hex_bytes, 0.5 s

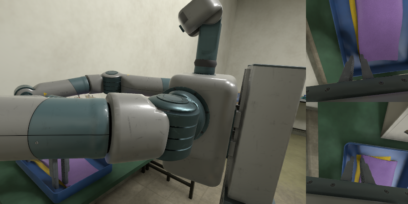R -465 418 643, 0 100 1, 59 -1 81, 20. L -280 416 509, 0 100 0, 59 0 81, 20. Base. Camera 448, 2 23 97, 100 -8 0

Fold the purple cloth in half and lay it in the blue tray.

7E882C5F281380C801C2A7E482A600800800800C19800800800
